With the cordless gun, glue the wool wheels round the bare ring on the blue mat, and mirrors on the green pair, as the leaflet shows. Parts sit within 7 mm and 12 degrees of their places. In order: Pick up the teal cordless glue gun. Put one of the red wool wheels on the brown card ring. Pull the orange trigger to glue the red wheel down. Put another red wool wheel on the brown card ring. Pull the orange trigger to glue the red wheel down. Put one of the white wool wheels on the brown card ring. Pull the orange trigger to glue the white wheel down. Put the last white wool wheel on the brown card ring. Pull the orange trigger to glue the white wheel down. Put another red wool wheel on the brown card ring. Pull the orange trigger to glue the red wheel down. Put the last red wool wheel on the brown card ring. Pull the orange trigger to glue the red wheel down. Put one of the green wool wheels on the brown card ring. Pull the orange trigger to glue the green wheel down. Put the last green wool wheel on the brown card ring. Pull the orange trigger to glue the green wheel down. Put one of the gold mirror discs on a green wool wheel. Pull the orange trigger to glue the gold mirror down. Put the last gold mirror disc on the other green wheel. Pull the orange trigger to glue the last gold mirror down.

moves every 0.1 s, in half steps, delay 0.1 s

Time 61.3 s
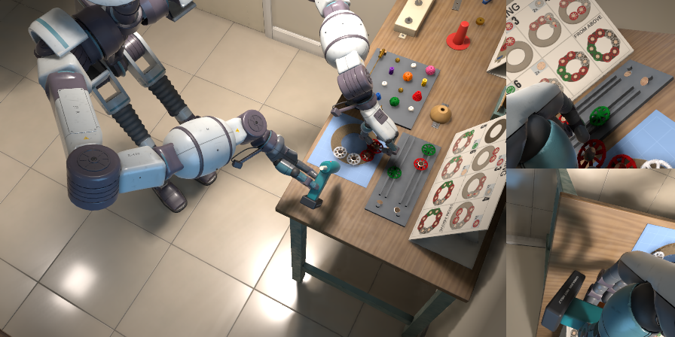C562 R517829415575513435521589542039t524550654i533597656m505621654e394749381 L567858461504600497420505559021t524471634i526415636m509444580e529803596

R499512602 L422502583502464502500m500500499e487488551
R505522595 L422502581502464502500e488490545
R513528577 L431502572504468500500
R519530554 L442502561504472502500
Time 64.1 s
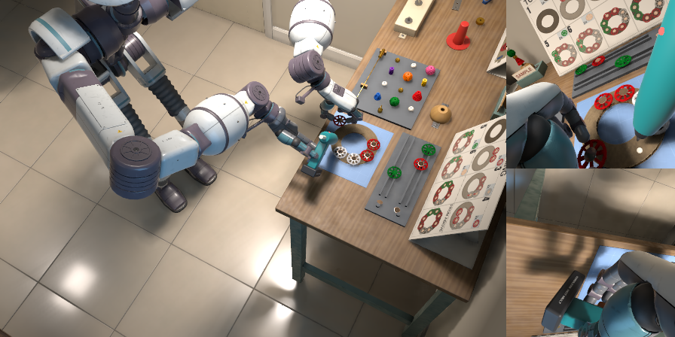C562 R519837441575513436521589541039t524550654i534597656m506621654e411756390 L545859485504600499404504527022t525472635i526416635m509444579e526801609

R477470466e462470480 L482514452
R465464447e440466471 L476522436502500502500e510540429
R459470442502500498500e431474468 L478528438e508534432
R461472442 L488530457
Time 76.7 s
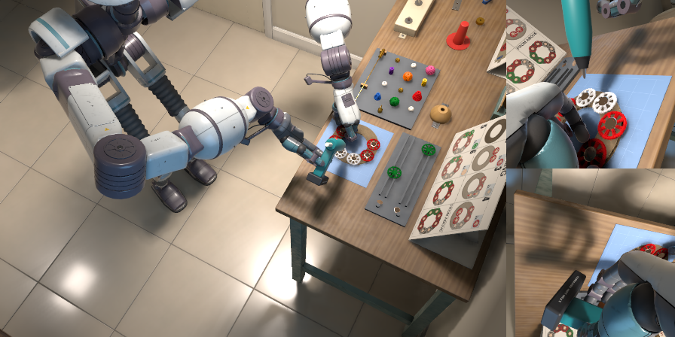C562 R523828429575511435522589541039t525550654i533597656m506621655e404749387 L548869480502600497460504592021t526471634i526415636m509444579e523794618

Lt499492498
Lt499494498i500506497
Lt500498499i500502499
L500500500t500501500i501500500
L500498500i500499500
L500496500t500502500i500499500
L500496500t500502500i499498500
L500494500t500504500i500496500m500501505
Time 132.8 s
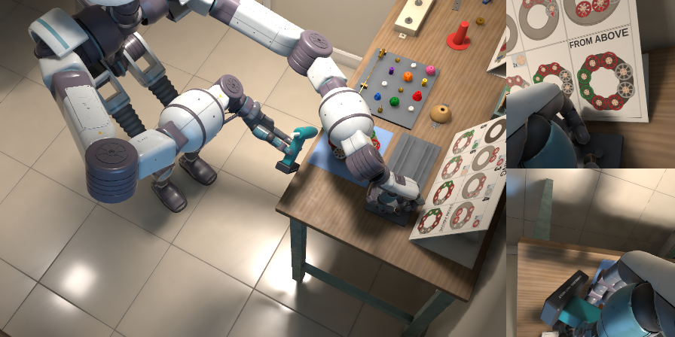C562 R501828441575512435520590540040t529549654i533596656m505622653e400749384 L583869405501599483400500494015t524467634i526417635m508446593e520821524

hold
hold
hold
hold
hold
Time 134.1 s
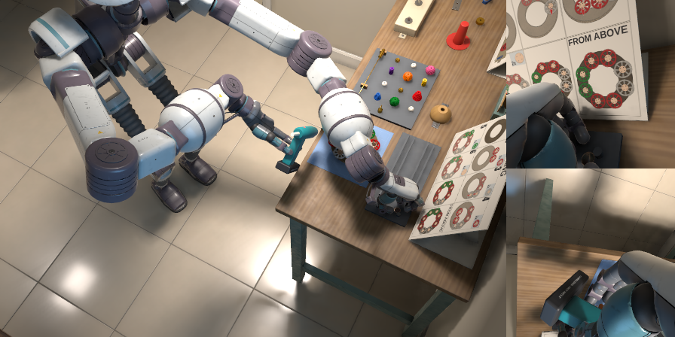C562 R501828441575512435520590540040t529549654i533596656m505622653e400749385 L582869405501598483400500494015t524467634i526417635m508446593e520821525

L500508500
hold
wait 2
Lt500497501i500503501
Lt500496501i500504501
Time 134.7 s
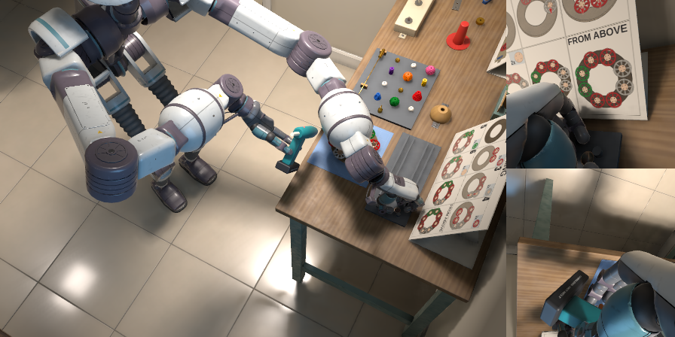C562 R501828441575512435520590540040t529549654i533596656m505622653e400749385 L582869405501598482400500494015t524467633i526417635m508446593e520821524

Li500505500
Lt500497500i501505500
L500508500i501505500
Li501505500
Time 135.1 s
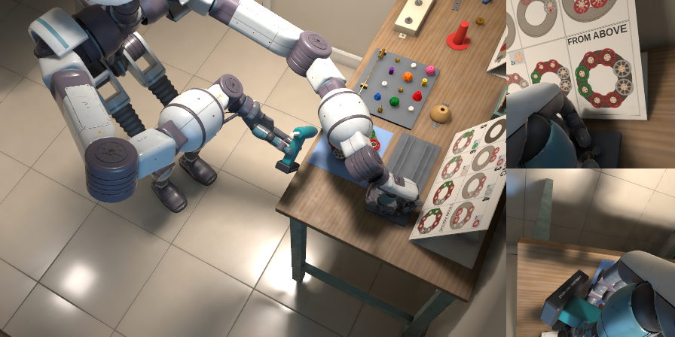C562 R501828441575512435520590540040t529549654i533596656m505622653e400749384 L582869405502598482400500494008t524462633i526422635m508446593e520821524

Lt500498500i500505500
Li500505500
Lt500497501i500505501
L502508500t500501501i500501500
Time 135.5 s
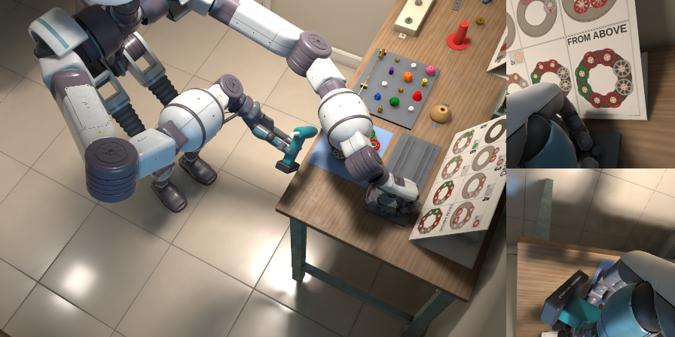C562 R501828441575512435520590540040t529549654i533596656m505622653e400749384 L582869405502598482400501494004t524461633i527427635m508446593e520821524

Lt500498499i500502498m500500498
Lt501495498i501504497m500501496
L500508500i501505497
Lt501494498i501506497m500500496
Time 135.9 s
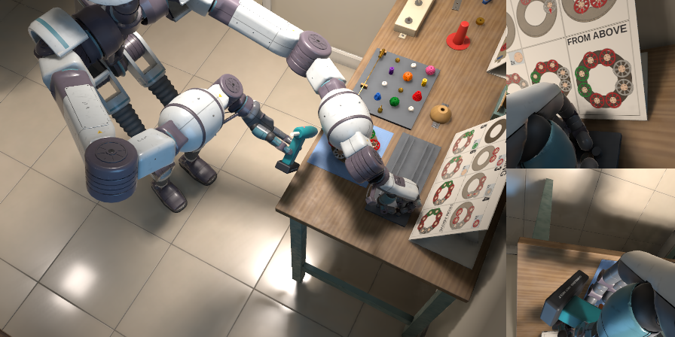C562 R501828441575512435520590540040t529549654i533596656m505622653e400749385 L582869405502598482400501494004t524461632i527428635m508447590e520821524

Lm500500496
Lm500500496
Lm500500496
hold
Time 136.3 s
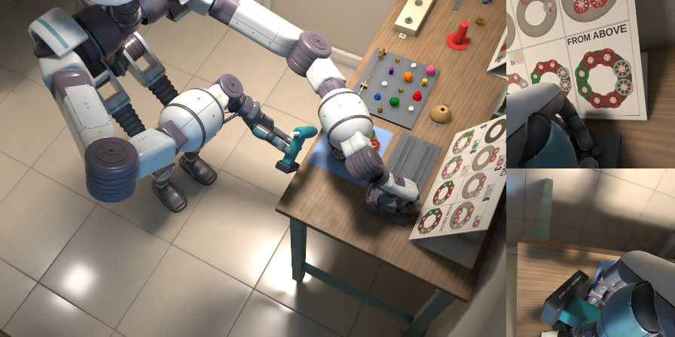C562 R501828441575512435520590540040t529549654i533596656m505622653e400749385 L582869405502598482400501494004t524461632i527428635m508446585e520821524

Lm500500496
L500498502
L500482504m500500497
L498470520500504500500t501493498m500499498
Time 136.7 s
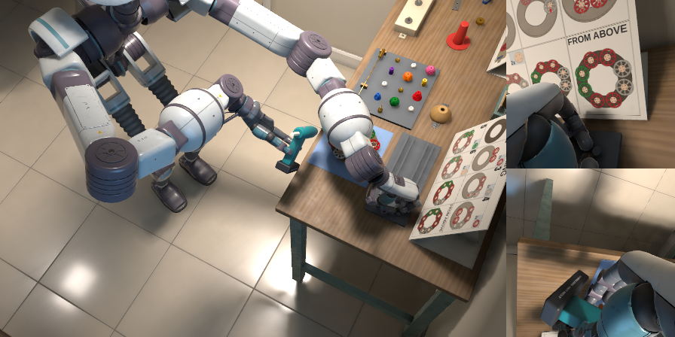C562 R501828441575512435520590540040t529549654i533596656m505622653e400749384 L582869405501598483400500494004t524461633i527428635m508446581e520821525

L494462548500510500500t501495499i501504499m500499498
L489468579500516500500t500496499m500498499
L487474597500520502500e531500619
L486484605500520502500t500495498i500505498e529496627
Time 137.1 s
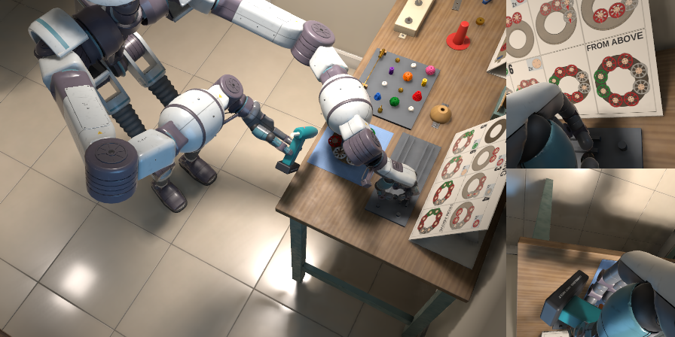C562 R501828441576512435520590540040t529549654i533596656m505622653e400749384 L580862419500598482400501504004t524461633i527428636m508444579e525821542

L486492607500520502500t501494497i501505497e521496628
L482500607502520502500i501506497m500500499e513494628
L482500607502522502500e509486627
R514500503 L484498609500522502500e505478627
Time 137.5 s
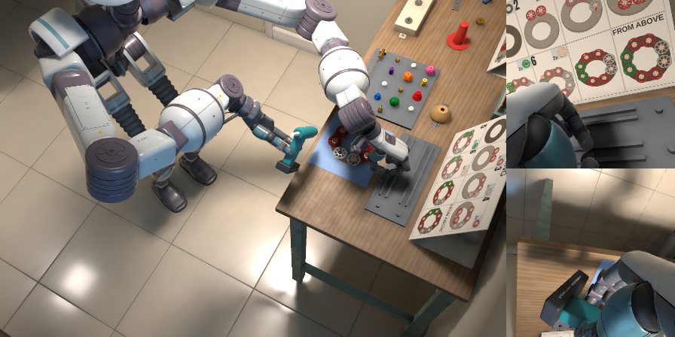C562 R501828441576512435520590540040t529549654i533596656m505622653e400749384 L577861438499599483401501516004t524461633i527428636m508444579e527821562

R543502508 L486498609500520504500e500472629
R573502513 L486500609500520504500e495466624
R591504514 L486502609502522504500e491458624
R597504517 L484500607500522502500e487448621
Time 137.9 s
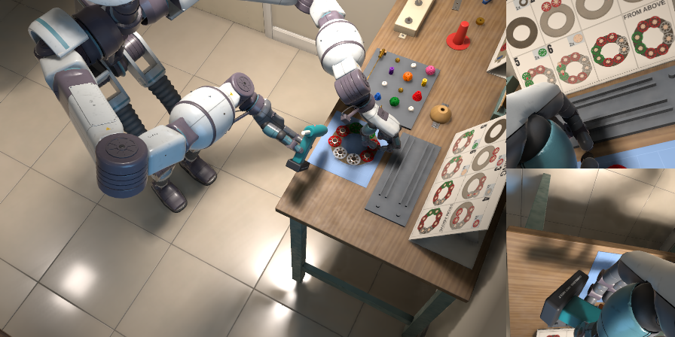C562 R514828443575511435520590539040t530549654i533596656m505622653e409749390 L572861462495599484405501532004t524461633i527428636m508444578e526813594

R599504517 L484498607500520502500
R592508522e562508544 L484498607500520502500
R580518529 L484498605500520502500
R559524535500498500500 L485498595500518502500
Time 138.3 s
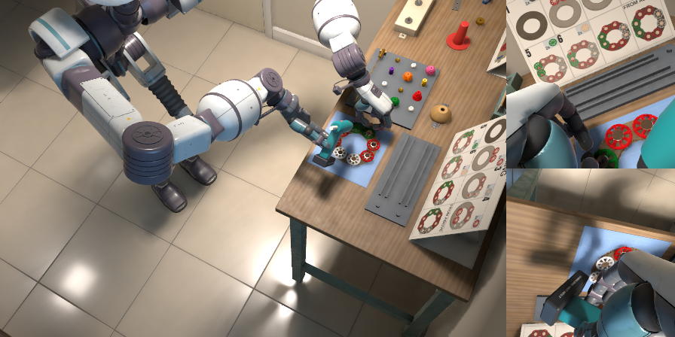C562 R531830447575511435520590539040t530549654i533596656m505622653e419751396 L569861481493599485410501544004t524461633i527428636m508444578e523804612

R537528533 L489500581500516502500
R518520526 L491500555500512502500
R507510513 L496500526
hold
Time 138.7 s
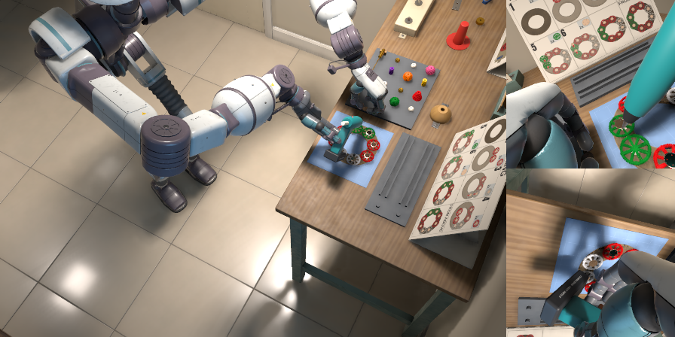C562 R538835453575512435520590539040t530549654i533596656m505622653e428756403 L566861496492599485415501552004t524461633i527428636m508444578e518791628

Lt501495498i501504498
Lt500497499i500503499m500500501
L500498502500500502500m500501502
Lm500501503
